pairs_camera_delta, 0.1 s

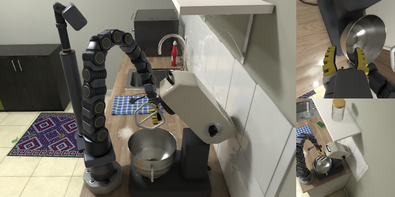R 40 91 986, 22 97 9, -33 16 -93, 45. Camera 819, -2 -85 -52

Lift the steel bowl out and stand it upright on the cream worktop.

position x=+1 y=+2 z=+0 rotation rx=+0.1 ry=+0.0 rz=+0.0 grip=-2
